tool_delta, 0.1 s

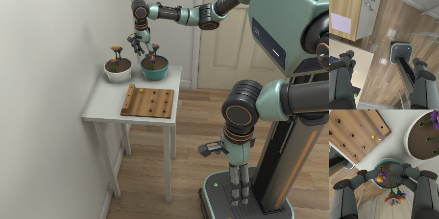R -119 757 1172, 1 100 0, -73 1 69, 22, tips 0 -20 130, 12 19 131, -12 18 131. L 142 594 387, 0 100 0, -19 0 98, 126, tips 0 75 145, 12 -74 147, -12 -74 147. Base. Camera 931, -2 69 72, 100 2 0

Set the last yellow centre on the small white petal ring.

R538482534499500524497t500503499i500497499m500497499 L500500500500500500500 B500500500
